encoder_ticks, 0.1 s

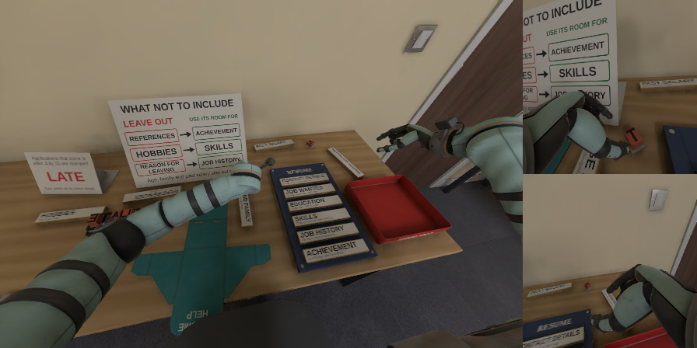R joints -1 65 32 117 92 -76 86, 469 -432 1038, 40 58 -71, 82 -57 -1, 27, tips 13 12 104, 13 66 106, 5 37 62. L joints 65 14 -60 84 39 -97 150, 576 -79 862, 32 -46 -83, -83 -56 0, 30, tips 13 -10 105, 12 -68 106, 5 -37 62. Torso joints 222. Base. Camera 154 -19 1342, 64 -15 -75, -19 -98 3
2042,2791,2416,3383,3100,1181,3026,27,13,12,104,13,66,106,5,37,62,2791,2202,1368,3009,2488,942,3759,30,13,-10,105,12,-68,106,5,-37,62,222,0,0,2048

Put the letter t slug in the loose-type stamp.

2043,2791,2416,3381,3100,1181,3024,27,13,12,104,13,67,105,5,37,62,2796,2184,1355,2964,2468,979,3753,27,13,-13,105,12,-66,106,5,-37,62,222,0,0,2048
